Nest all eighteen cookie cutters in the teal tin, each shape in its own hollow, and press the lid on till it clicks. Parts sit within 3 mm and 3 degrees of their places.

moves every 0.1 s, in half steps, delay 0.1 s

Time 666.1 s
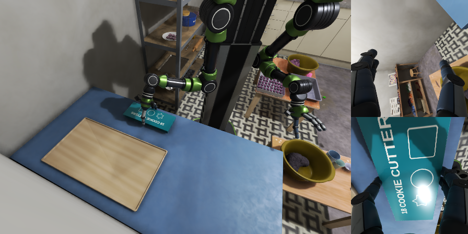C550 R462693415499600499540501592115t500434646i512566647m488566647e551656451 L671666368517532407494595531126t500575645i512426647m488426647e646644499

R502490501
R502486501
R502486501
R502486501
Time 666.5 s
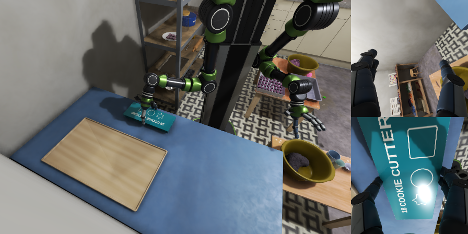C550 R462692415500600499540501592115t500434646i512566647m488566647e551656451 L670666368517532407494595531126t500575645i512426647m488426647e646644499

R502488501
hold
hold
hold
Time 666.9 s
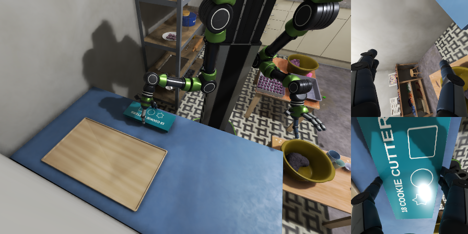C550 R462691415500600499540501592115t500434646i512566647m488566647e550656451 L670666368517532407494595531126t500575645i512426647m488426647e646644499

hold
hold
R502500501
R502504501
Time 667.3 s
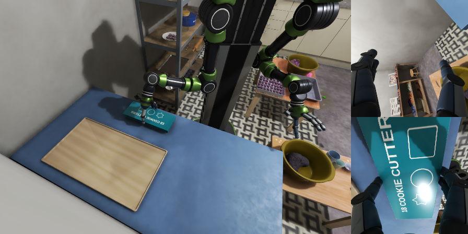C550 R462691415500600499540501592115t500434646i512566647m488566647e550656451 L670666368517532407494595531126t500575645i512426647m488426647e646644499

R502506501
R502504501
R502504501
hold
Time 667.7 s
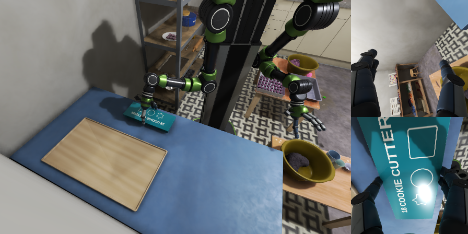C550 R462692415500600499540501592115t500434646i512566647m488566647e551656451 L670666368517532407494595531126t500575645i512426647m488426647e646644499

R503504500
hold
R501504498
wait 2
Rt500521503i500484503m500483503
Rt500507501i500495501m500494501
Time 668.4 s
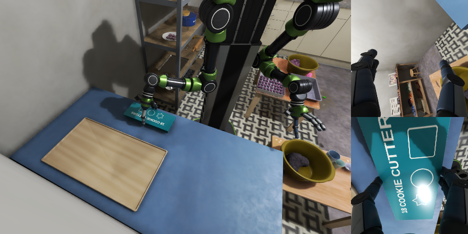C550 R462692415500600499540501592117t500434645i512568646m488567646e551656451 L670666368517532407494595531126t500575645i512426647m488426647e646644499

Rt500499500i500501500m500501500
R502502501t500498500i500502500m500502500
Rt500497501i500502501m500503501
Rt500496501i500503501m500503501
Rt500494500i500504500m500504500
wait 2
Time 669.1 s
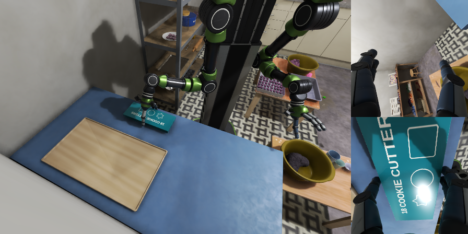C550 R462693415500600499540501592126t500428646i512572647m488572647e551656451 L670666368517532407494595531126t500575645i512426647m488426647e646644499

R500498500
hold
R500496500
R500494500
R502486501
R502474501
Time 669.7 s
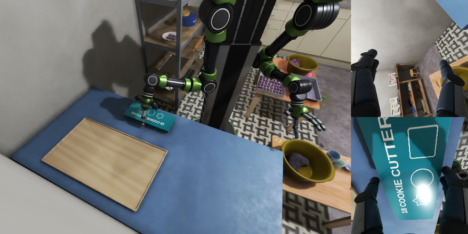C550 R462692415500600499540501592126t500425645i512573647m488574647e551656451 L670666368517532407494595531126t500575645i512426647m488426647e646644499

R502450501
R502428501
R500406500
R502398501
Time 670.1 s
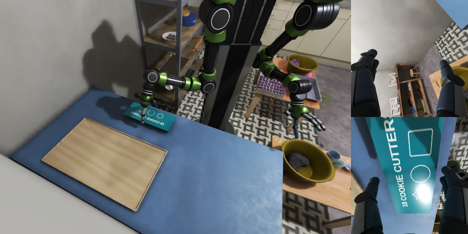C550 R462686415500600499540501592126t500425645i512573647m488574647e549656451 L670666368517532407494595531126t500575645i512426647m488426647e646644499

R500406500
R502426501
R500452500
R502472501
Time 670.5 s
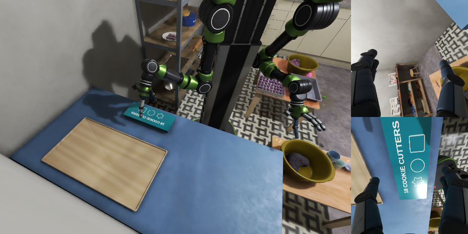C550 R462671415500600499540501592126t500425645i512573647m488574647e543656449 L670666368517532407494595531126t500575645i512426647m488426647e646644499

hold
hold
hold
hold
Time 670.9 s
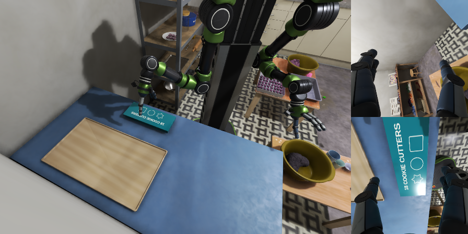C550 R462667415500600499540501592126t500425645i512573647m488574647e541656449 L670666368517532407494595531126t500575645i512426647m488426647e646644499

hold
hold
hold
hold
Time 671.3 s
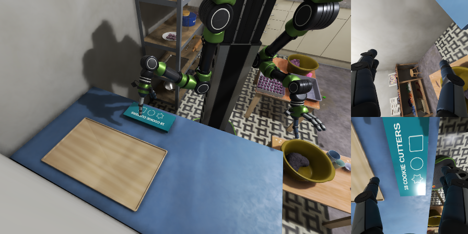C550 R462667415500600499540501592126t500425645i512573647m488574647e541656449 L670666368517532407494595531126t500575645i512426647m488426647e646644499

hold
hold
hold
hold
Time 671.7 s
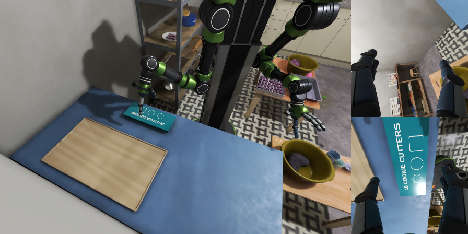C550 R462667415500600499540501592126t500425645i512573647m488574647e541656449 L670666368517532407494595531126t500575645i512426647m488426647e646644499

done
